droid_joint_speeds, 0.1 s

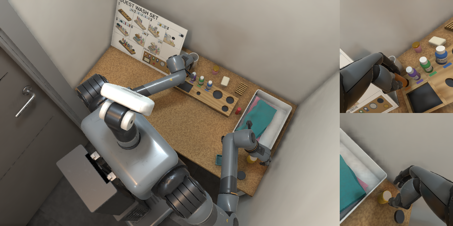R joints 8 37 -39 103 -2 -94 104, 495 -293 106, -1 0 -100, 46 -89 0, 42, tips 17 18 124, 26 76 125, 6 76 124, -15 76 121. L joints 2 16 -17 95 -7 -64 43, 558 266 95, -1 0 -100, -95 -32 1, 19, tips 16 -28 124, 25 -62 125, 6 -66 125, -13 -57 121. Torso joints 814. Base. Camera -6 -244 1408, 24 27 -93, 76 -66 0

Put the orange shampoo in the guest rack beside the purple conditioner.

[0.00, 0.00, 0.00, -0.01, 0.00, 0.00, 0.00, 0.57, 0.000, 0.000, 0.000, 0.000, 0.000, 0.000, 0.000, 0.000, 0.000, 0.000, 0.000, 0.000, 0.02, 0.00, 0.00, -0.04, 0.01, 0.01, 0.00, 0.96, 0.000, 0.000, 0.000, 0.000, 0.000, 0.000, 0.000, 0.000, 0.000, 0.000, 0.000, 0.000, 0.000, 0.000, 0.000, 0.00]
